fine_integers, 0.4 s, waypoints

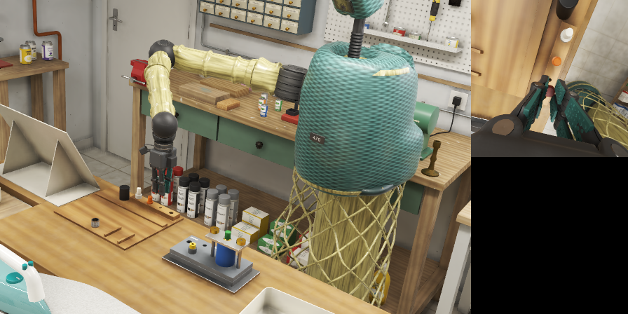R 605 -333 101, 0 0 -100, -99 -14 0, 15. Camera 1878 1053 1042, -70 -59 -39, -67 74 9
60492,-33336,10123,23751,-20532,33,1469

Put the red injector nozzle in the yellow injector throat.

62048,-29861,17619,23729,-20592,59,983
